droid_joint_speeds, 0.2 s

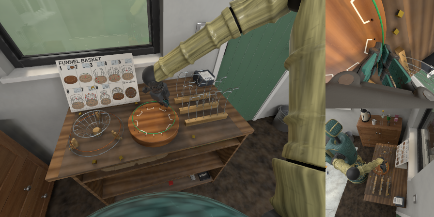R joints 130 22 41 117 -87 -61 33, 694 -113 943, 28 -27 -92, 71 -59 39, 4. Torso joints 608. Base. Head -9 44. Camera 131 -14 1459, 71 -11 -70, -16 -99 0

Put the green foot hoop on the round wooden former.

[-0.03, -0.08, -0.06, 0.05, -0.16, 0.04, 0.19, 1.00, 0.000, 0.000, 0.000, 0.00, 0.00, 0.00]
